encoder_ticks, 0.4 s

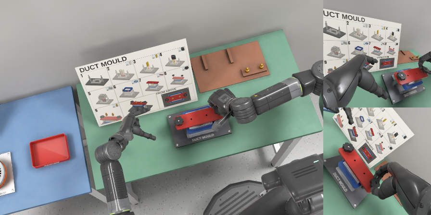R joints 66 35 -78 121 35 -91 77, 431 -81 124, 0 -1 -100, 100 5 0, 26, tips 15 24 124, 23 65 125, 7 64 125, -10 43 56, -22 42 51. L joints 46 43 -41 81 100 -57 8, 531 164 142, -26 -70 -67, -94 34 0, 96, tips 15 11 123, 24 -102 125, 6 -105 125, -10 -40 66, -21 -39 59. Torso joints 365. Base. Camera 27 275 1641, 33 -12 -94, -56 -82 -10
2798,2447,1160,3424,2446,1018,2924,26,15,24,124,23,65,125,7,64,125,-10,43,56,-22,42,51,2570,2541,1577,2965,3190,1394,2137,96,15,11,123,24,-102,125,6,-105,125,-10,-40,66,-21,-39,59,365,0,0,2048

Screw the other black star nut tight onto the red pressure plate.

2793,2427,1162,3419,2434,970,2974,11,16,40,120,23,60,123,6,54,121,-10,43,56,-22,42,51,2570,2541,1577,2964,3190,1394,2136,96,15,10,124,23,-104,125,6,-105,125,-10,-40,66,-21,-39,60,365,0,0,2048
